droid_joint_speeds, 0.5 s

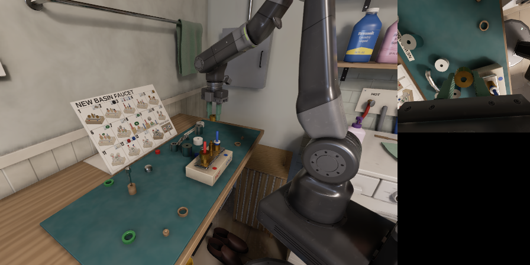R joints -14 26 90 0 64 -90, 507 46 166, 0 0 -100, -97 -24 0, 35. Torso joints 485. Base. Camera -89 521 441, 76 -50 -42, -55 -83 0

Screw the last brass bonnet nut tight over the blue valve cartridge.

[-0.40, -0.34, 0.40, 0.00, -0.06, -0.16, 1.00, 0.000, 0.000, 0.000, 0.000]
